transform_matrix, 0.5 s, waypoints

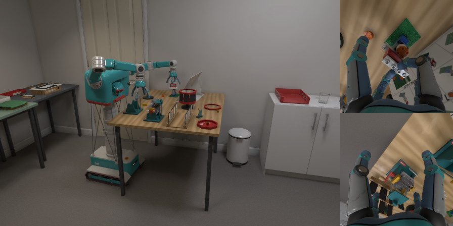R 475 -277 224, -1 0 -100, 0 100 0, 126, tips 0 -73 123, 72 0 123, 0 72 123, -72 0 123. L 484 530 155, 0 3 -100, 10 99 3, 11, tips 0 12 111, 76 0 121, 0 -12 111, -76 0 122. Base. Camera 1242 -1844 714, -30 89 -34, 95 32 0
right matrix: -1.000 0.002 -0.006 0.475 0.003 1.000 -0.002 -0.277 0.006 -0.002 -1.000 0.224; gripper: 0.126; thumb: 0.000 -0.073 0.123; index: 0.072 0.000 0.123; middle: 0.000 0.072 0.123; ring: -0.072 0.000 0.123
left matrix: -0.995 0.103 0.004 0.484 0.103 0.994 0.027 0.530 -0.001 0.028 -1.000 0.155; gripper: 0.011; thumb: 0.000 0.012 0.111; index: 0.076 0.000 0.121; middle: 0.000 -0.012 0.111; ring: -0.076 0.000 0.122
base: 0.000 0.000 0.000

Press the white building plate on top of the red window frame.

right matrix: -1.000 0.000 -0.001 0.475 0.000 1.000 0.000 -0.278 0.001 0.000 -1.000 0.224
left matrix: -0.995 0.103 0.004 0.485 0.104 0.994 0.027 0.530 -0.001 0.027 -1.000 0.152; gripper: 0.000; thumb: 0.000 0.008 0.109; middle: 0.000 -0.007 0.108
base: 0.001 0.000 0.000
